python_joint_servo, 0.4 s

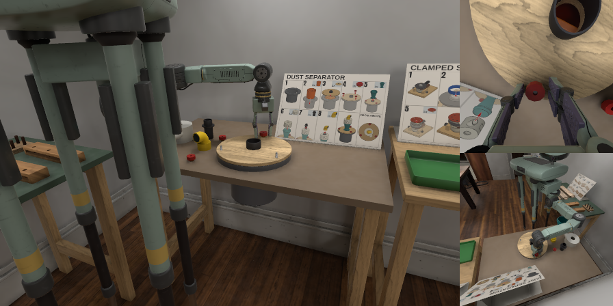R joints 10 94 88 98 86 91 75, 496 -452 54, 0 0 -100, 5 100 0, 45. Torso joints 604. Base. Camera -599 -297 437, 92 -1 -40, -3 -100 -5
arm.servo_j([0.178, 1.646, 1.544, 1.705, 1.495, 1.587, 1.304])
arm.gripper.move(0.045)
torso.move(0.604)
base.move(0.000, 0.000, 0.000)

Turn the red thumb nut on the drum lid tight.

arm.servo_j([0.174, 1.675, 1.569, 1.707, 1.467, 1.553, 0.343])
